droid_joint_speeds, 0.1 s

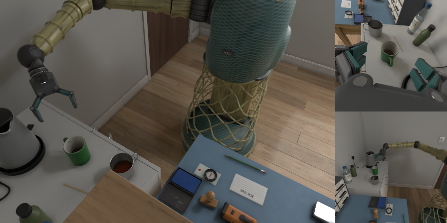R joints 102 60 76 81 141 55 -62, 894 -360 175, 32 72 -61, 92 -40 1, 112. Torso joints 537. Camera 1173 283 838, -56 -36 -74, -54 84 0

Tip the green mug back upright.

[0.00, 0.00, 0.00, 0.00, 0.00, 0.00, 0.00, 0.00, 0.000]
